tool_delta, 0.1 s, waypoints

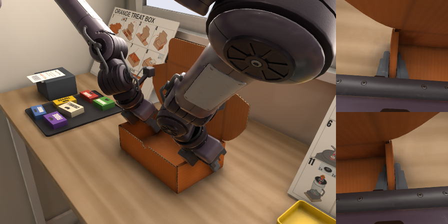R 105 446 578, 42 84 35, 64 -1 -77, 9. L -39 444 750, 42 84 36, 64 0 -76, 10. Base. Camera 471, 0 47 88, 100 0 0

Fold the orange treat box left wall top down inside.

R498499502500501500499 L494500507503500502526 B500500500
